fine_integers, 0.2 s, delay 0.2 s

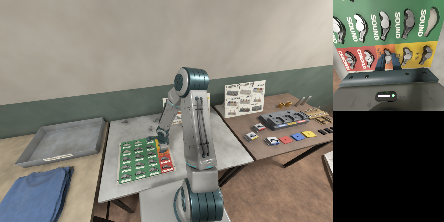R 413 62 29, -1 6 -100, 100 0 -1, 19. Base. Camera 4 130 788, 71 -18 -68, -24 -97 0
41334,6225,2904,-21899,-21846,-611,1919,0,0,0

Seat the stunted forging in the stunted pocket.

41342,6229,2894,-21900,-21847,-609,4746,-1,0,4
